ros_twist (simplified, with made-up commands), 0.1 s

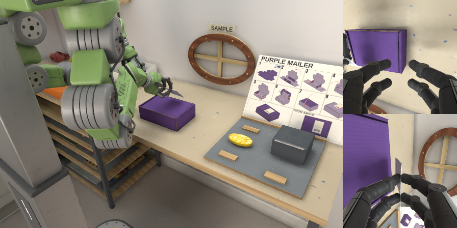R 513 -24 174, 82 2 -57, 57 1 82, 0, tips 19 -3 146, 18 8 146, -18 7 146, -18 -5 145. L 506 152 204, 11 -31 -94, 1 95 -31, 28, tips 18 22 147, 18 -22 147, -18 -22 147, -18 22 147. Base. Camera -288 -741 682, 65 56 -51, 63 -78 -7

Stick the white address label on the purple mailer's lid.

right_twist: {linear: {x: 0.000, y: 0.004, z: -0.060}, angular: {x: 0.00, y: 0.01, z: 0.09}}
right_gripper: {position: 0.000}
right_thumb: {thumb_x: 0.000, thumb_y: 0.000, thumb_z: 0.000}
right_index: {index_x: 0.000, index_y: 0.000, index_z: 0.000}
right_middle: {middle_x: 0.000, middle_y: 0.000, middle_z: 0.000}
right_ring: {ring_x: 0.000, ring_y: 0.000, ring_z: 0.000}
left_twist: {linear: {x: 0.105, y: -0.130, z: -0.022}, angular: {x: 0.37, y: -0.11, z: -0.52}}
left_gripper: {position: 0.028}
left_thumb: {thumb_x: 0.000, thumb_y: 0.000, thumb_z: 0.000}
left_index: {index_x: 0.000, index_y: 0.000, index_z: 0.000}
left_middle: {middle_x: 0.000, middle_y: 0.000, middle_z: 0.000}
left_ring: {ring_x: 0.000, ring_y: 0.000, ring_z: 0.000}
cmd_vel: {linear: {x: 0.000, y: 0.000}, angular: {z: 0.00}}
